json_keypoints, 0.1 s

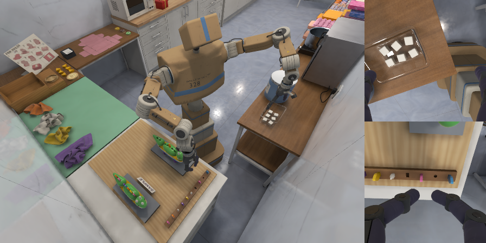R 501 -325 982, 16 8 -98, -35 94 2, 15, tips 0 -16 146, 0 16 146. L 431 359 1042, 0 0 -100, 0 -100 0, 126, tips 0 75 146, 0 -74 147. Base. Camera 851 -525 1915, -56 26 -79, 49 87 -7
{"right": {"points": [481.9, -334.4, 1100.0, 506.8, -341.5, 981.5, 494.6, -308.9, 982.1], "thumb": [0.0, -15.6, 145.9], "index": [0.0, 15.7, 146.3]}, "left": {"points": [431.1, 358.7, 1161.9, 430.9, 285.6, 1041.9, 431.0, 431.7, 1041.9], "thumb": [0.0, 74.6, 146.0], "index": [0.0, -74.1, 146.5]}, "base": [0.0, 0.0, 0.000]}

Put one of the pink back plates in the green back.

{"right": {"points": [509.5, -327.0, 1059.2, 541.6, -332.9, 942.4, 529.4, -300.5, 942.6], "thumb": [0.0, -15.3, 145.9], "index": [0.0, 15.9, 146.3]}, "left": {"points": [431.1, 359.0, 1161.7, 431.0, 285.9, 1041.7, 431.0, 432.0, 1041.7]}}
